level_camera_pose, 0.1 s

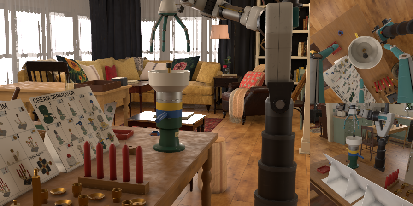R 55 27 1701, 0 100 0, 18 0 -98, 166, tips 0 -89 200, 77 45 200, -77 45 200. Base. Camera 457, 0 15 99, 100 1 0
R514507675500600500518500402166t500500500i500500500m500500500 B500500500

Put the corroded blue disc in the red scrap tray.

R511513688500600500519500402146t500512500i490494500m509494500
